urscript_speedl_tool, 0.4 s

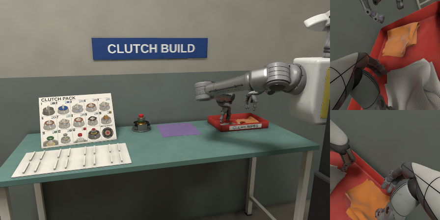R 614 441 1778, 0 100 0, -37 0 93, 47, tips 13 19 134, 25 82 135, 7 82 135, -11 44 72. L 426 522 1747, -7 100 2, -62 -3 -79, 81, tips 11 -2 134, 26 -98 136, 7 -100 135, -11 -44 72. Base. Camera 564, 0 25 97, 100 0 0

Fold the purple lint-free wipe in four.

speedl(in_tool([0.000, 0.000, 0.000, 0.00, 0.00, 0.00]), a=5) # right
rq_move(141) # right
set_thumb([0.000, 0.000, 0.000]) # right
set_index([0.000, 0.000, 0.000]) # right
set_middle([0.000, 0.000, 0.000]) # right
set_ring([0.000, 0.000, 0.000]) # right
speedl(in_tool([-0.015, 0.020, -0.065, 0.04, 0.09, -0.24]), a=5) # left
rq_move(56) # left
set_thumb([0.000, 0.000, 0.000]) # left
set_index([-0.001, -0.003, 0.000]) # left
set_middle([0.000, 0.000, 0.000]) # left
set_ring([0.000, 0.000, 0.000]) # left
set_base([0.000, 0.000, 0.000])
